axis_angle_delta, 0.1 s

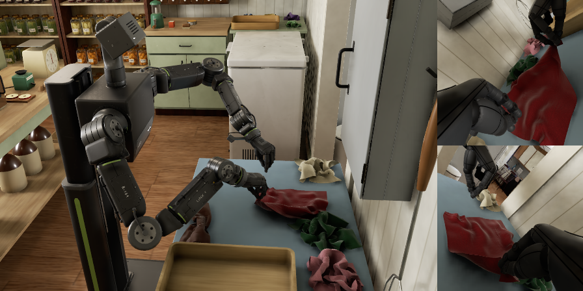R 519 -84 863, 21 13 -97, 82 52 25, 0, tips 11 36 105, 19 38 104, 3 44 106, -9 36 47, -18 35 43. L 541 96 860, 18 -16 -97, -75 61 -24, 0, tips 14 -43 101, 21 -45 106, 4 -33 101, -8 -35 51, -18 -34 46. Base. Camera 561 -1253 1675, -13 87 -47, 99 13 -3

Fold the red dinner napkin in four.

right position: 0.0 0.0 0.0; thumb: 0.3 1.7 -0.7; index: -0.1 -0.4 -0.2; middle: 0.1 -1.0 -0.5; little: 0.0 0.0 0.0
left position: 0.1 -0.1 -0.9; rotation: 0.38 0.27 -0.89 3.9; thumb: -0.2 0.8 0.2; index: 0.0 -0.1 0.0; middle: -0.1 -1.0 0.4; ring: 0.0 0.0 0.2; little: 0.1 0.1 0.2
base: 0.0 0.0 0.0
